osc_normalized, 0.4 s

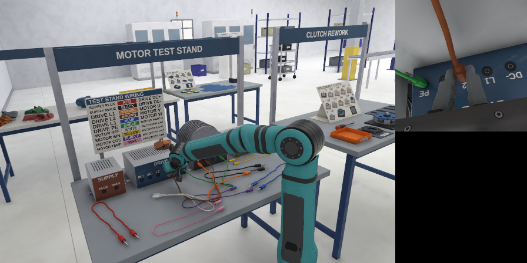R 712 165 72, 66 -3 -75, 3 100 -1, 15. Base. Camera -437 643 735, 82 -46 -33, -51 -86 -5

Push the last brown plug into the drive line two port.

[0.075, -0.003, -0.064, 0.000, 0.000, 0.015, 0.99, 0.000, 0.000, 0.000]
